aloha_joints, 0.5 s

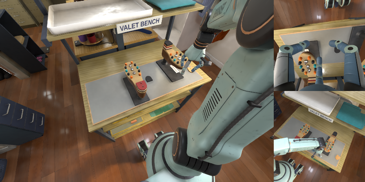R joints 42 5 109 6 60 -98, 308 -267 234, 0 0 -100, 60 80 0, 61, tips 0 -39 147, 34 19 147, -33 19 147. Torso joints 266. Base. Camera 37 181 661, 49 -22 -84, -41 -91 0
[0.725, 0.094, 1.903, 0.111, 1.043, -1.704, 0.43, 0.000, -0.039, 0.147, 0.034, 0.019, 0.147, -0.033, 0.019, 0.147, 0.266, 0.000, 0.000, 0.000]

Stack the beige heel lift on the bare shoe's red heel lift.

[0.895, 0.382, 1.631, 0.122, 1.041, -1.812, 0.44, 0.000, -0.039, 0.147, 0.034, 0.019, 0.147, -0.034, 0.020, 0.147, 0.266, 0.000, 0.000, 0.000]
